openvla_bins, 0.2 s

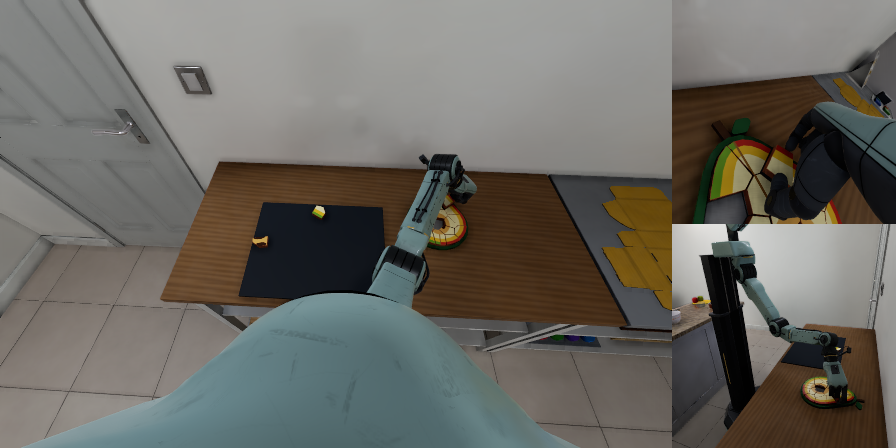R 408 -83 952, 0 55 83, 93 -30 20, 24, tips 22 26 129, 22 85 131, 8 54 76, -13 51 67. Base. Camera 1632, 0 -55 -83

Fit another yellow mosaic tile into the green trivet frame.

128 130 131 128 128 129 20 128 128 128 128 128 128 128 128 128 128 128 128 128 128 128
